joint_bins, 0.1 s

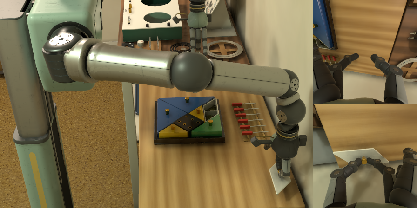R joints 98 30 -124 63 -61 25 36, 659 -289 61, 1 13 -99, 0 99 13, 9, tips 0 -16 144, 23 92 137, 0 11 146, -23 92 138. L joints 113 66 -115 110 -77 14 41, 475 348 154, -1 -16 -99, 3 99 -16, 29, tips 0 24 145, 23 -103 129, 0 -23 146, -23 -97 134. Torso joints 774. Camera 306 -1386 1036, 0 84 -55, 100 -3 -4

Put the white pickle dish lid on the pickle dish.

132 130 133 138 124 124 135 0 128 128 128 128 126 129 128 128 128 128 127 129 128 128 128 128 128 128 128 60 128 128 128 128 128 128 128 128 128 128 128 128 128
